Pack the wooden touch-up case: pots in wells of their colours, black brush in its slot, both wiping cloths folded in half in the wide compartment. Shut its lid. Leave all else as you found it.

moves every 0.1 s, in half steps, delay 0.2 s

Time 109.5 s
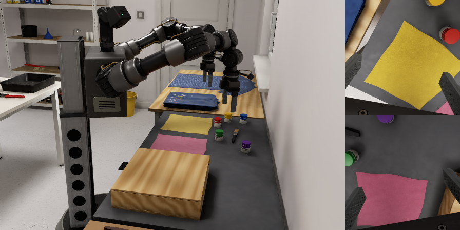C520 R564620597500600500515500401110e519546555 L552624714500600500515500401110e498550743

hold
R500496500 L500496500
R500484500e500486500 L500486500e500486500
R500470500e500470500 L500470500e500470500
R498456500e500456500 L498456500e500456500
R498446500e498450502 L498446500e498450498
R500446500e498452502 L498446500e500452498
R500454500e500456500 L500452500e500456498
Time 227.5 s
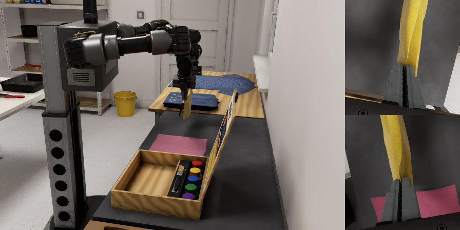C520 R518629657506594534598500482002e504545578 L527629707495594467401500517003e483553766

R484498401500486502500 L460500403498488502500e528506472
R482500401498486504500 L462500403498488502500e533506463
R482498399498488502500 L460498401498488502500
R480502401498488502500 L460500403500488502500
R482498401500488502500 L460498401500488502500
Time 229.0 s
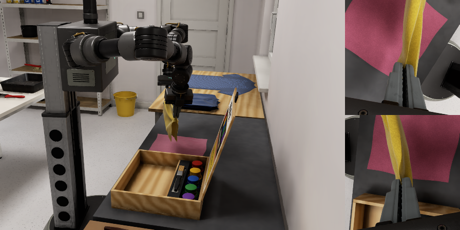C520 R505627582491594534599504516002e483540510 L497627632502594466401496484003e510553717

R483500405500488502500 L460498401498488500500
R483498411498488502500 L463498407500488500500e491492388
R483500417498490502500 L465498412500490500500e486492397
R489498435498492500500 L472498430500492502500e486494423
R490500451500492500500 L478500448498494502500e485494441
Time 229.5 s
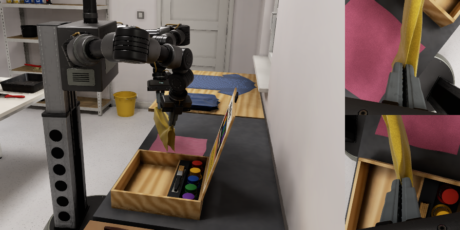C520 R500626558486594532596505526002e469540496 L488627607505594467404495473003e511552686

R493498466 L485500465498494500500e489496459
R496498478 L492500479e492500473
R497500482498498500500 L493498483500498500500
R497502484 L493500485
R497500490500498500500 L495500490500498500500
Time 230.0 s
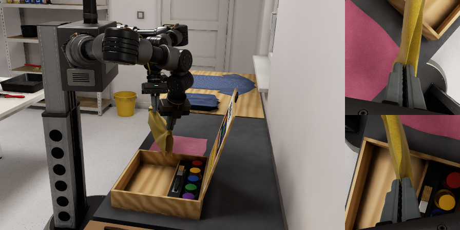C520 R498626547484594532595505530002e462540491 L483627596506594467405495469003e507551672

R500500496500498500500 L498500496
hold
hold
R500498502
hold
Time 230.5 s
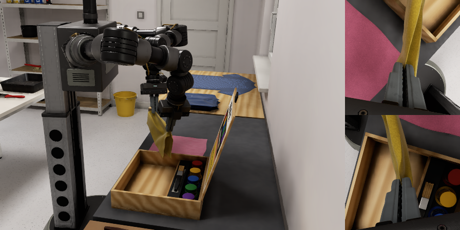C520 R498626545484594531595506532002e461540490 L482627594506594467406495468003e507551669

hold
L498500502
R500498502
L500500502
hold
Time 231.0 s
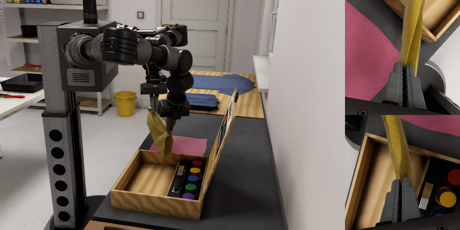C520 R498626545484594531595506532002e461540490 L482627594506594467405494468003e507551669

hold
hold
hold
hold
hold
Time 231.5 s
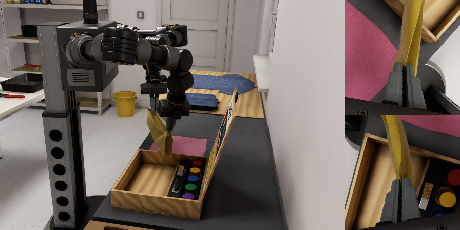C520 R498626546484594531595506532002e461540490 L482627594506594467405494468003e507551669

B500500496
B500500485
B500500470
R498500496 B500500454
B500500442
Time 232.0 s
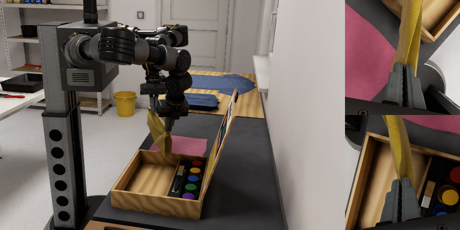C520 R496626543485594531595506529002e459540489 L482627592505594466405494470003e507551668

R496500496 B500500432
L498500498 B500500428
L498500500500502500500 B500500424
B500500425
B500500430
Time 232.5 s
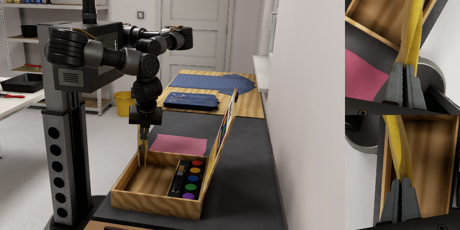C520 R472626523492594534600506507002e427540479 L470627574497594466400494493003e512551644

B500500440
B500500450
L502498504 B500500464
B500500480
R504500502
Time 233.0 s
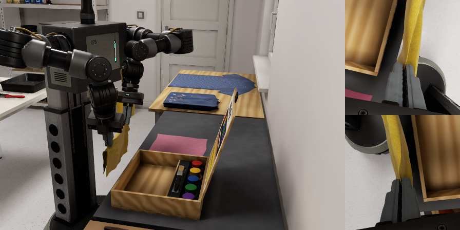C520 R445626508500594535599506485002e389540476 L454627559490594468401495516003e511551616

R506500502 L504500504
hold
L500500502500498500500
hold
L498500500500500500500
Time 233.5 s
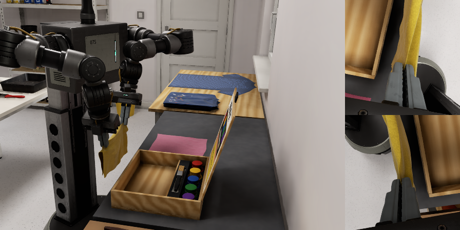C520 R444626508501594535598506483002e385540477 L453627558489594468402494518003e510551612

hold
hold
hold
hold
hold
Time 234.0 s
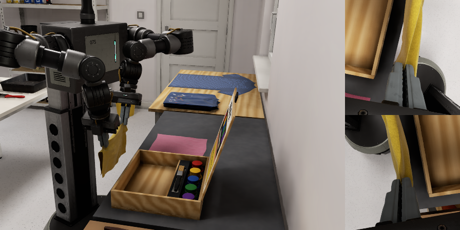C520 R444626508501594535598506483002e385540477 L453627558489594468402494517003e510551612

hold
hold
hold
hold
hold
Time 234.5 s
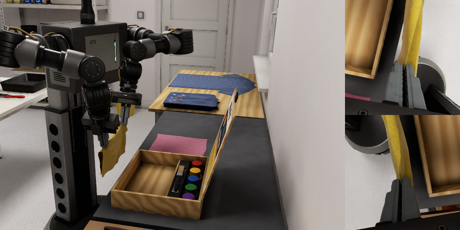C520 R443626508501594535598506483002e385540477 L453627558489594468402494517003e510551612

hold
hold
hold
hold
hold
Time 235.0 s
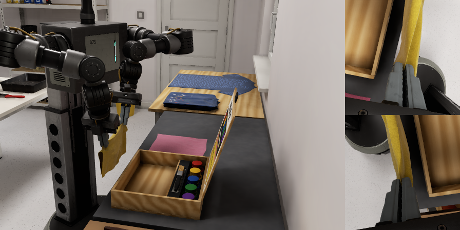C520 R443626508501594535598506483002e385540477 L453627558489594468402494517003e510551612

hold
R498516500 L500514500
R496532500502502500500 L502530500502502500500
R500548500502504498500 L508546499502504498500
R508556497502506498500 L516552497502506498500
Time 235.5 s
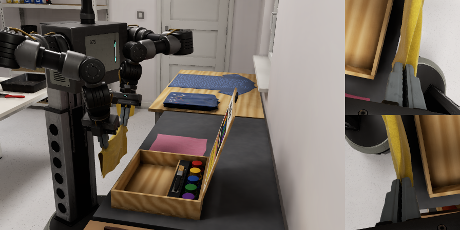C520 R443628508500594535598506483002e385540477 L453629558489594468402494517003e510552612

R522556496500504498500 L528554496
R536550493500502496500 L538548493500502498500
R545542490 L548542492498500496500
R549538490498500496500 L549538490
R551536490498500496500 L551536490500500496500
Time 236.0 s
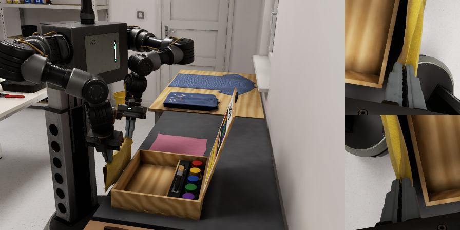C520 R448642507503593536598504480002e389548476 L459641557490595470402496520003e512561614

R551536488498500496500e551514510 L551536490500500496500
R553536488 L551536490e513514517
R553534490498502496500 L554536492500500496500
R551534490500502496500 L552534492
R549536490500500494500 L549536490498500496500
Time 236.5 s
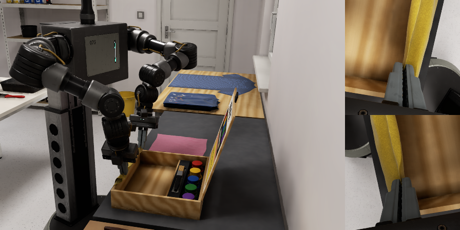C520 R461651504505593536598502481002e402553478 L472651554492595469402499520003e516567619

R549536488 L551536490
R551536490498500496500 L553536490498498496500
R553536490 L551536490
R551536490498502496500 L551536490500500496500
R549534488 L549534490500500496500
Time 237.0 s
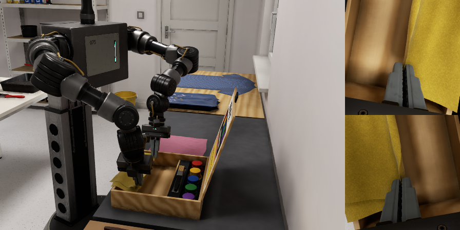C520 R475660501508593535598499481002e414560482 L485660551495595468402502520003e518572622

R547534488498500496500 L549532490500500496500
R541532491498500496500 L544530493e498510502
R536524493 L536526495500500498500
R526518494 L526516496
R518512497500500498500 L516510497498500498500
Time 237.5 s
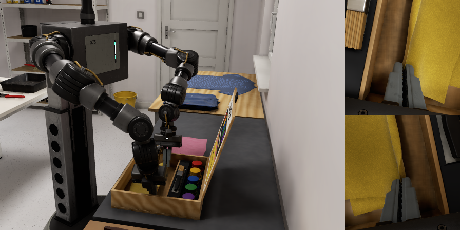C520 R487669499511593535598496480002e427568489 L498669549497595468402504520003e518577624

L508504497
L504502500500500498500
hold
hold
hold
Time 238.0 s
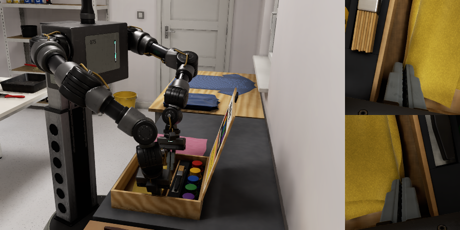C520 R490671498512593534598495480002e430571492 L501671548498595467402505520003e517578624

hold
hold
R500502498
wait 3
R500498500500500500516 L500500502500500500515
hold
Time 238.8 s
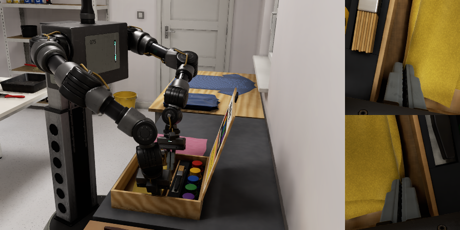C520 R490671498512593535598495480002e431571492 L501671548499594467402505520003e517578624

L500498500
hold
hold
R498498500
R498494500 L498494500
R500478502 L498476500
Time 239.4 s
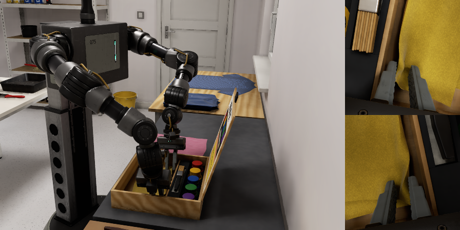C520 R490671498512593535598495480018e431571492 L501671548499595467402505520018e517578624

R500458502 L500454502
R500434500 L502428502
R498418502500500500527 L500412504500500500527e517438507
R501410510 L501410516e521432514
R502418524500500500500e485440489 L505422534
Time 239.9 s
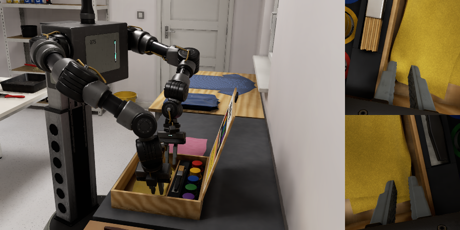C520 R490664498512593534598495480018e428565490 L501663548499594467402506520018e519573625

R506442550498500502500 L509450565502500502500
R512468577 L515476593
R516490597496500504500 L517498611504500504500
R516496603 L519502615
R516500603496500502500 L517502613
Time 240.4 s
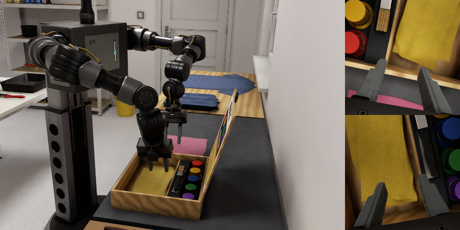C520 R491646507512594533598495480045e426553488 L502646560498595468402505520045e528561635

R514502603498500502500 L517502613502502502500e532494598
R514502605498500504500 L515502613504502504500e528492600
R514500607498500504500e551500538 L517502615e522494605
R514500607496500502500e554498546 L517504615504500502500e518498607
R516500603496502502500 L517502613504500502500e511500610
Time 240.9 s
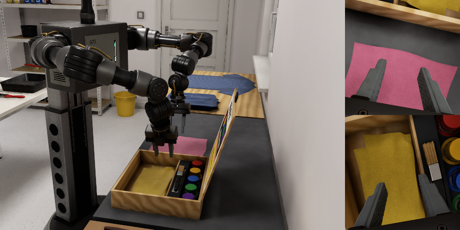C520 R495646533509595531598497480045e435554494 L507646589497595470402503521045e537560660

R514504603 L515504613e505500616
R516508603498500502500 L517506613502500504500e496500623
R514516603498500502500 L517516611
R514526599498500502500 L516526607502500502500
R513534587 L514536599
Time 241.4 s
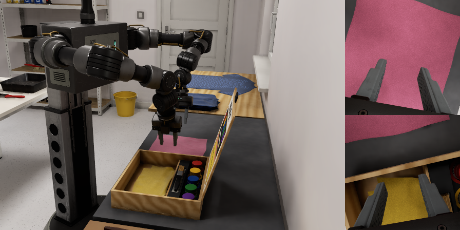C520 R499647560507596528598499479045e449556507 L511647618495596472402501521045e539560690

R512536571 L513538583
R506532552 L509532560
R504522532 L505522536
R501512514 L503512518
hold
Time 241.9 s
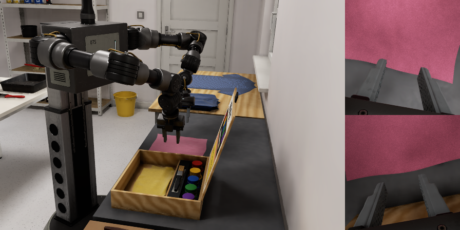C520 R502655581506596527598500479045e459563521 L514655641494596472402500521045e533565715

hold
hold
R500500500
hold
L500500498
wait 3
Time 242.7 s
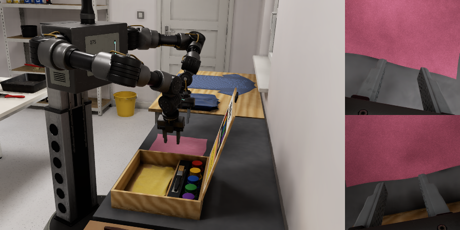C520 R502657583506596527598500479045e460565523 L515657644494596473402500521045e532566718

R502518504 L498518494
R503538510e507518517 L497538488
R503556516e510532525 L499554486502502500500
R507558517 L501558486
R505560518 L499558486e504534472
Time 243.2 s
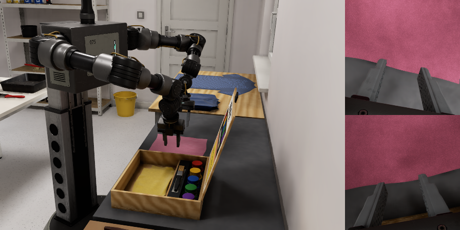C520 R502662584506596527598500479045e460567525 L515662642494596473402500521045e532568716

R503554514498500500500 L499554484e504530476
R503540510 L499540488
R503526508 L499526492
R502512504 L500512498
R500504500
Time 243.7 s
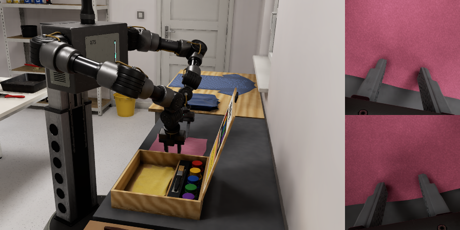C520 R504675588505596526598500479045e462576531 L515675638494596474402500522045e534576709

hold
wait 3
R500502500 L498502498
R500504500 L498504498
L500506498
L500508498
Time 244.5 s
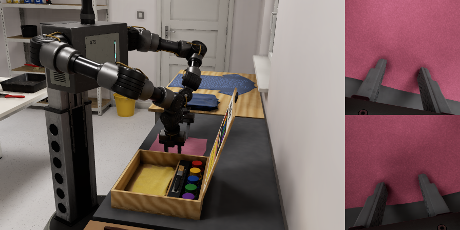C520 R504676588506596526598500479045e462578532 L515676638494596473402500521045e533578708

R500506502
L500506498
hold
R500506502500500500492 L500504498500500500492
hold
R500504500 L500506498
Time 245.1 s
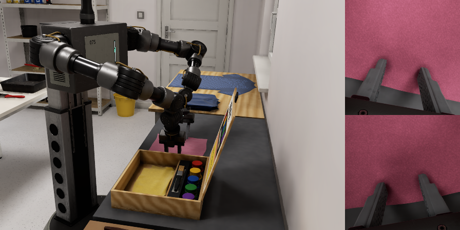C520 R504676588506596526598500479045e462578532 L515676638494596474402500521045e533578708

L500506498500500500492
R500506500500500500492
L500506500500500500492
R500506500500500500492
L500506500500500502492
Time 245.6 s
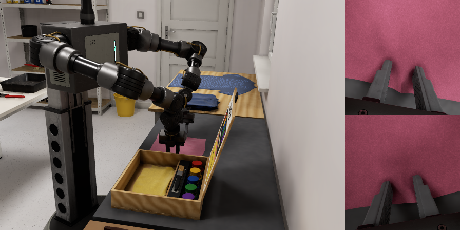C520 R504676588506596526598500479030e462578532 L514676638495596474402500521024e534578708

R500506500500500500492
L500506500500500500493
R500506500500500500493
L498506500500500500497
R500506500500500500497
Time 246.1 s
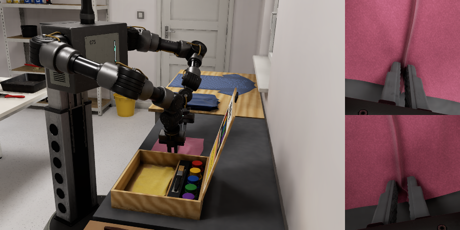C520 R504676588506596526598500479009e462578532 L515676638495596473402500521008e534578708

L500508500500500502497
R500506498500500502497
L500506500
hold
hold
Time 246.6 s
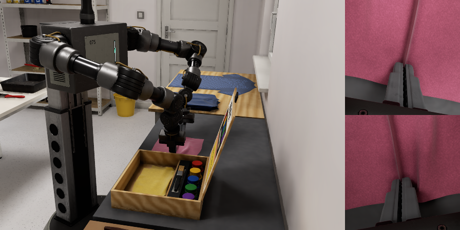C520 R504676589506596526598500479002e462578532 L515676638494596473402500521002e533578708

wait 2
R500496500 L500494500
R500482500 L500482500
R500460500 L500460500
R500440498 L498442502
R498424500 L498426500
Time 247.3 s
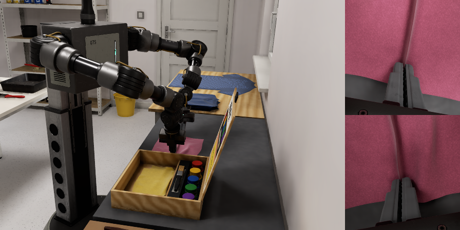C520 R504674589505596526598500479002e462577532 L515674638494596473402500521002e534577709

R498414500 L498414498
R500408500500500500500e499432484 L500408500e504436506
R500408498e499432486 L500408500e504432506
R498408498e497432486 L498408498
R493408492 L493408492
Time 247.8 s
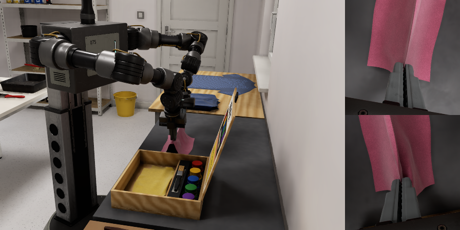C520 R504653588506596526598500479002e462564528 L515653638494596473402500521002e535565711

R484414479 L484414479
R471424464 L473424464
R458442445500500502500 L458442445
R446462428 L444462428
R440482420e440482424 L438482421500500502500
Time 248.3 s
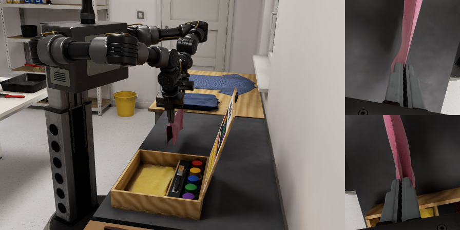C520 R500631584506596526598500479002e458548521 L511631633494596473402500521002e536550708

R437494419500500502500e436488427 L437494417e508480373
R435500419500500504500e432494429 L437500419500500502500
R435500419e428498431 L435500419500500502500
R435500419e423496434 L435498419
R437498419500500502500 L437498419500500502500
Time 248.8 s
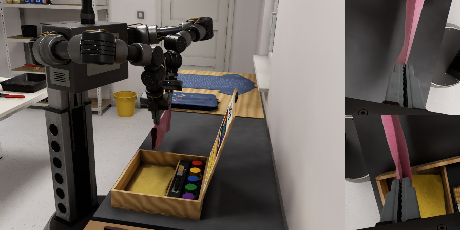C520 R484628563505596527598501479002e443543503 L495628612493596474402499521002e539543677

R435500419 L435500419500500502500
R438500421500498502500 L435500419
R438500421500498502500 L438500421500500502500
R437498419e413492463 L438498421
R435500419500500504500e411494465 L437498419
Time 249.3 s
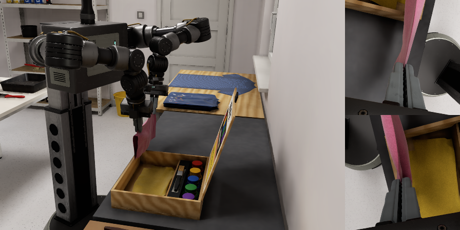C520 R468627542504596527598502480002e422543487 L478628591492596474402497521002e532542646

R438498421 L438498421498500502500
R438500421 L438498423
R442500424 L440498424e442498428
R449500434 L449500432e445496438
R456498445 L457500443500498500500
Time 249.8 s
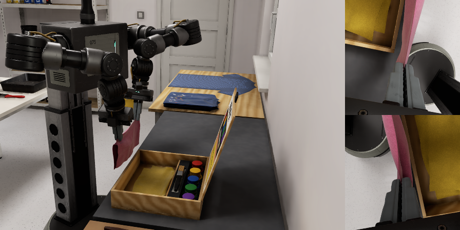C520 R452627521502596528598504480002e399543478 L462627571490596474402496521002e518542623

R469498460498500502500 L471498460
R480500473 L480498475
R487500483500500502500 L487500483498500502500
R491500487 L491500487
R493500490 L493500492
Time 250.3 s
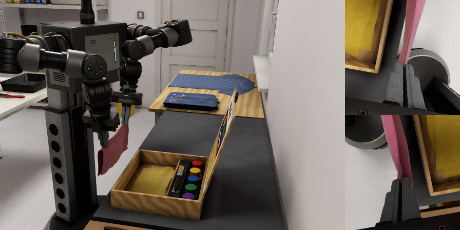C520 R443627510501596527598504480002e385544476 L453627559490596475402496520002e507542611

hold
L500500500
hold
hold
hold
